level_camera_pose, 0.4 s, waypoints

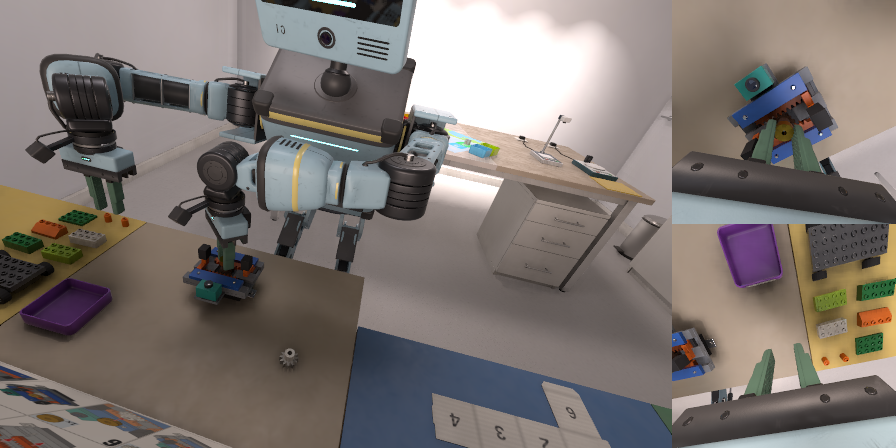R -402 372 553, 0 100 -1, -98 0 18, 28. L -157 434 507, -1 100 1, -57 -1 82, 23. Base. Camera 514, 9 52 85, 99 -17 0
R400593388500600499402500518028 L461608377499600501443499582023 B500500500

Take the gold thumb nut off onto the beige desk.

L461608377500600501407499537000
